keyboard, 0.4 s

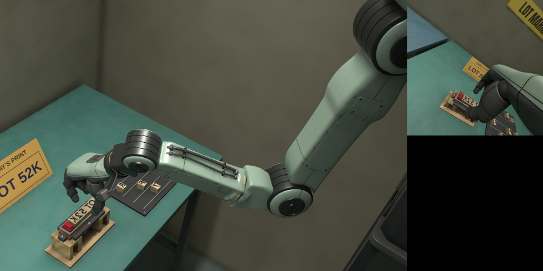R -125 842 724, 0 100 0, -86 0 51, 24, tips 19 26 149, 20 86 150, 8 52 89, -13 48 79. Camera 1038, 12 63 77, 98 -18 0

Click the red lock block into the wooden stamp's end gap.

esc
